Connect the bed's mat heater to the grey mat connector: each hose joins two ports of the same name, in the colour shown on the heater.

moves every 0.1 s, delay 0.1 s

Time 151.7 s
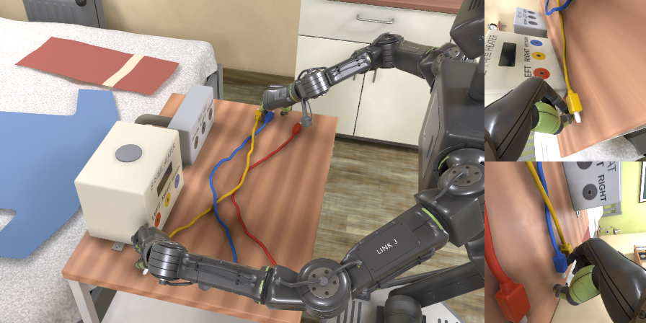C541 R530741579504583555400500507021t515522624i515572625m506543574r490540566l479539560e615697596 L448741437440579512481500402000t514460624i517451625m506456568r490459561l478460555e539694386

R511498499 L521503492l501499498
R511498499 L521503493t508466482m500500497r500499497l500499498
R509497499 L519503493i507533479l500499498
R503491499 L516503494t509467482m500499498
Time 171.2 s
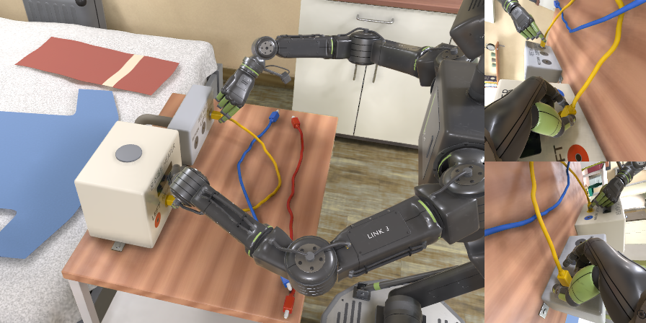C541 R492730562445583511480500402023t516521624i515573625m506544570r490541563l478540556e594690589 L465730474451585518468501405003t518464624i516437626m506455563r490457556l478459551e534691395

R502499498r500500502l501500502
hold
Rt499505500i500494500r500499502l501500502
Rt500506500l500500501
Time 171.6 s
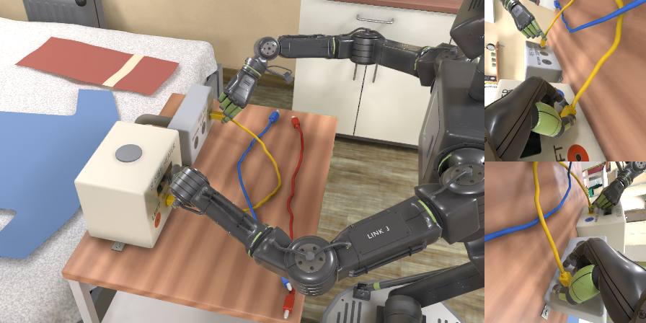C541 R493730562445583511481500402022t515521625i515573626m506543574r490541565l479539559e595690590 L465730474451585518468501405003t518464624i516437626m506455563r490457556l478459551e534691395

Ri500494500
Rt500505500i500494500
Rt500505500i501494500
Rt500505500i501493500
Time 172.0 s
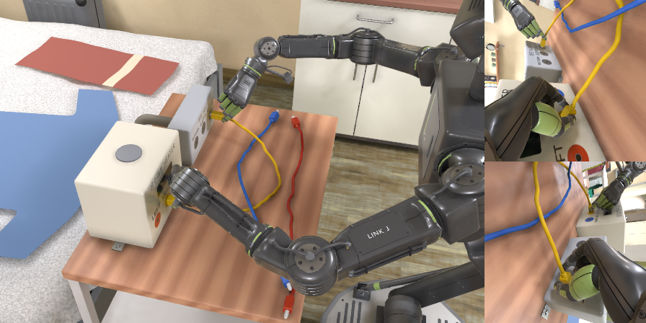C541 R493730562445583511481500402011t515528625i515565626m507543574r490540566l478539560e595690590 L465730474451585518468501405003t518464624i516437626m506455563r490457556l478459551e534691395

Rt500505500i501493500
Rt500505500i501493500 Lt504467483i507538481
Rt500505500i500499499
Rt500505500
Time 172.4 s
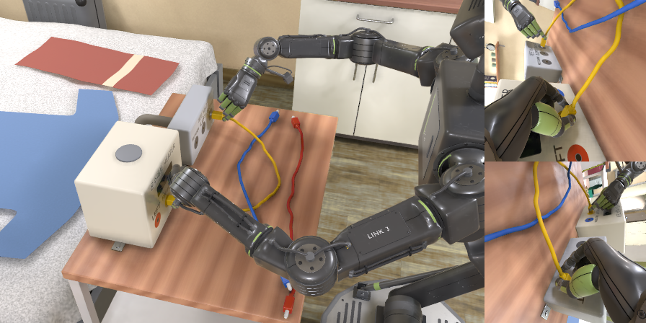C541 R493730561445583511481500402002t515534625i516559627m506543574r490540566l478539560e595690590 L465730474451585518468501405003t518464624i516436626m506455563r490457556l478459551e534691395

Rt500505500
Rt500505500
Rt500507498i501493498r500500499
Rt501520492i503479493m500500497r500500497l501500498
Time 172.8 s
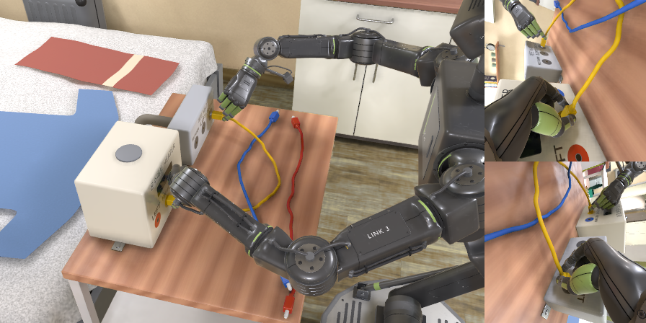C541 R493730562445583511481500402000t515539625i516561626m506544574r490540566l478539560e595690590 L465730474451585518468501405003t519464624i516436626m506455563r490457556l478459551e534691395

Rt503527487i505471488
Rt503528486i505472487m500500497r500500497l501500497
Rt504529486i506472487m500500497r500500497
Rt504533483i506469484m500500497r500500497l501500497
Rt505536481i507466482m500500497r500500497
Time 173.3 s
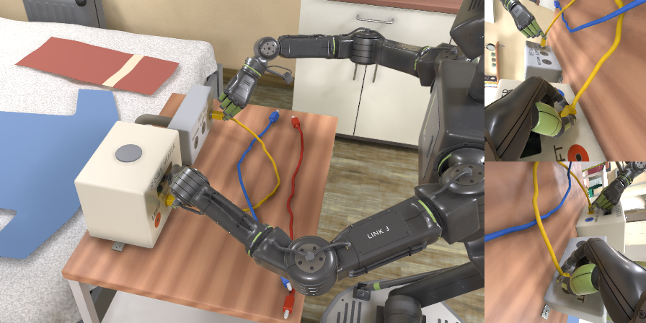C541 R493730562445583511481500402000t515538625i516558625m507544571r490540563l479539557e595690590 L465730474451585518468501405003t519464624i516436626m506455563r490457556l478459551e534691395

Rt505538479i507465480m500500497r500500497l500500498
Rm500500497r500501497l500500498
Rm500500497l500500498
Ri507465480m500500497r500501498l500501498
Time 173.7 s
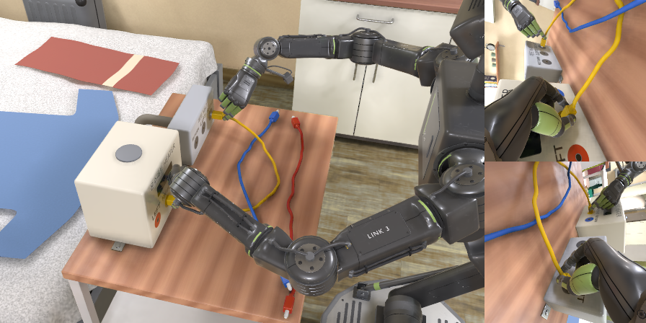C541 R493730562445583511481500402000t515539625i516558625m507544566r490540558l479539553e595690590 L465730474451585518468501405003t519464624i516436626m506455563r490457556l478459551e534691395

Rm500500497r500501498
Rm500501498l500501499
Rm500501498r500501499l500501499
Rr499502499 Lt504466482
Rl500501499
R500498498
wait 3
R501498497
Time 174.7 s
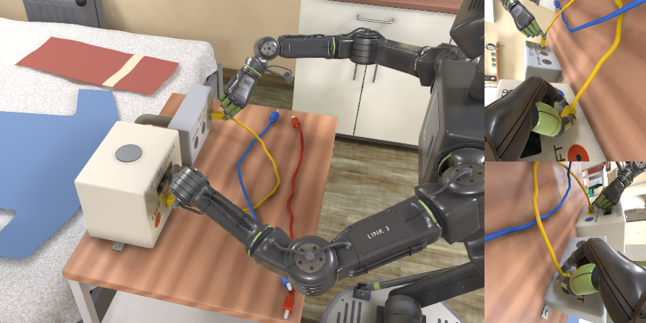C541 R493730562445583511481500402000t515538625i516558625m507545562r490543556l478542551e595690590 L465730474451585518468501405003t519464624i516436626m506455563r490457556l478459551e534691395

hold
R499499498
R498499499
R497498500
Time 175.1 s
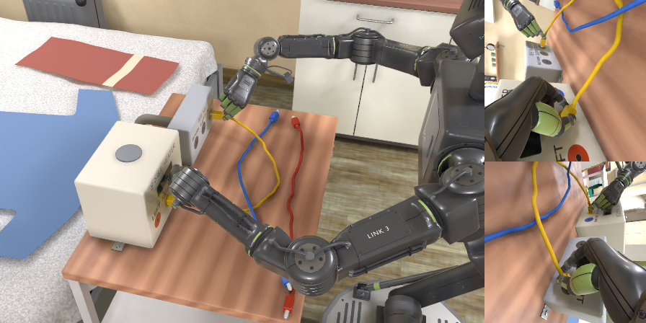C541 R493730561446583511481500402000t515538625i516558625m507545562r490543556l478542551e595690590 L465730474451585518468501405003t519464624i516436626m506455563r490457556l478459551e534691395

R496497500
R495497501
R494497501 L497499497
R493497501
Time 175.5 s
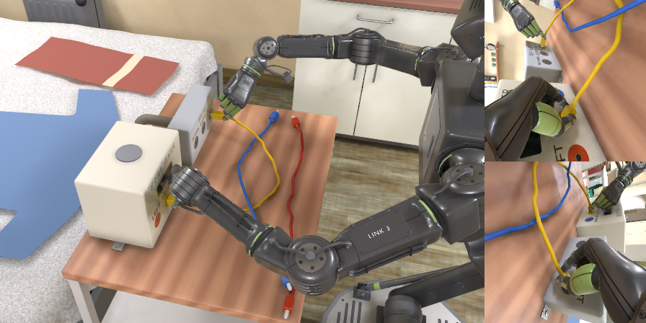C541 R493730562446584511481500402000t516539625i516558625m507545562r490543556l478542551e594690589 L465730474451585518468501405003t519464624i516436626m506455563r490457556l478459551e534691395

R492497502500500501500
R491497502
R490496502 Lt505466482
R489496502
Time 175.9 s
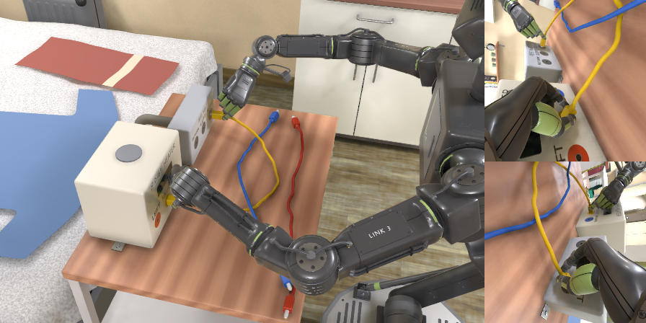C541 R492730562447584510481500402000t516539625i517558625m507545562r490543556l478542551e593690588 L465730474450585518468501405003t519464624i516436626m506455563r490457556l478459551e534691395

hold
R492498503
hold
R494497502
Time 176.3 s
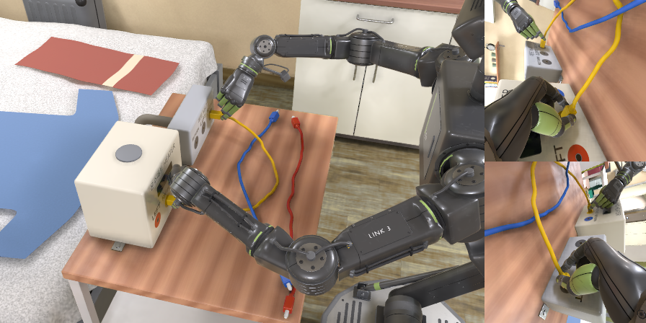C541 R491729562447584510481500402000t516539625i517558625m507545562r490543556l478542551e592690588 L465730474451585518468501405003t519464624i516436626m506455563r490457556l478459551e534691395

hold
R495498502
R496498501
R496498501
R496498501
hold
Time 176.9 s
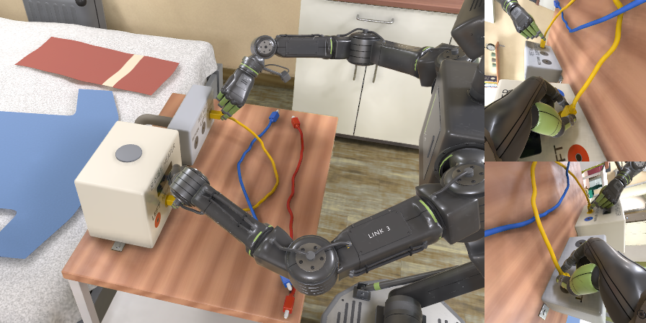C541 R492729562446584510481500402000t516539625i517558625m507545562r490543556l478542551e593690588 L465730474451585518468501405003t519464624i516436626m506455563r490457556l478459551e534691395

hold
R498498500 L499499497
R500498500 L501499498
R502498500 L502499498
R503498499 L503499498
R504498499
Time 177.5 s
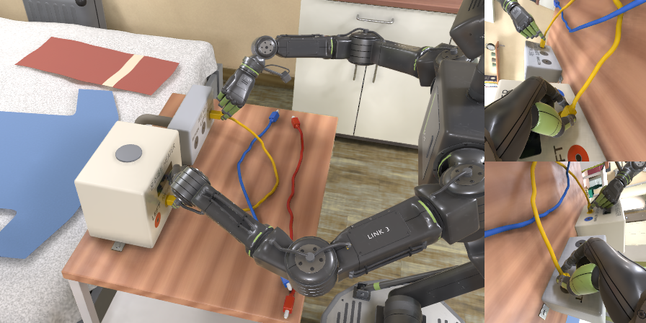C541 R492729562446583511481500402000t515539625i516558625m507545562r490543556l478542551e594690589 L465730475450585518468501405004t519464624i516437626m506455563r490457556l478459551e534691394

R505497498
R506497498 L502499498499499500500
R506498498
R506498498
